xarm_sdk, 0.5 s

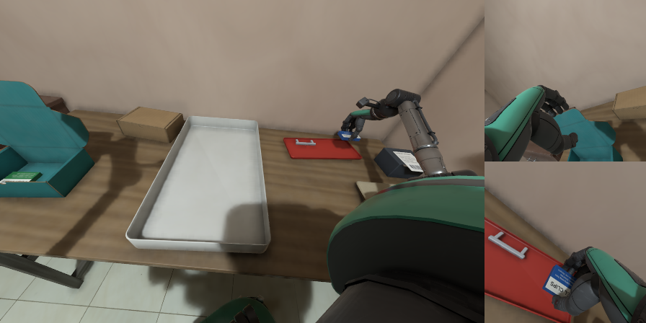R 398 -774 925, 1 0 -100, 85 -52 0, 45, tips 15 16 124, 21 76 125, 4 76 125, -13 75 122, -28 90 109. L 630 181 1168, 58 -5 -81, -81 9 -58, 45, tips 15 -17 124, 21 -77 125, 4 -77 125, -13 -78 121, -28 -79 109. Base. Head -31 35. Camera 139 -47 1279, 60 -42 -68, -52 -85 8
right.set_servo_cartesian([397.9, -773.9, 925.4, 179.8, -0.3, 58.6])
right.set_gripper_position(397)
right.move_thumb(15.5, 15.9, 124.3)
right.move_index(21.2, 75.7, 125.3)
right.move_middle(3.7, 75.8, 125.0)
right.move_ring(-12.8, 75.3, 121.5)
right.move_little(-27.5, 90.1, 108.9)
left.set_servo_cartesian([629.9, 180.6, 1167.8, -144.3, 0.8, -96.1])
left.set_gripper_position(400)
left.move_thumb(15.0, -16.8, 123.9)
left.move_index(21.0, -76.9, 125.0)
left.move_middle(3.7, -77.2, 125.2)
left.move_ring(-12.9, -77.5, 121.2)
left.move_little(-27.6, -79.0, 109.1)
base.move(0.0, 0.0, 0.0)
head.move(-31.4, 35.5)

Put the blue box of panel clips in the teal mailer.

right.set_servo_cartesian([398.3, -773.4, 926.2, 179.7, -0.3, 58.6])
right.set_gripper_position(267)
right.move_thumb(14.1, 29.0, 122.3)
right.move_index(21.1, 68.3, 124.4)
right.move_middle(4.7, 72.8, 125.0)
right.move_ring(-12.4, 73.5, 121.8)
right.move_little(-27.5, 90.2, 109.0)
left.set_servo_cartesian([630.0, 181.3, 1167.7, -144.3, 0.7, -96.1])
left.move_ring(-12.9, -76.8, 121.2)
left.move_little(-28.0, -78.4, 109.5)
base.move(14.6, 69.1, 0.0)
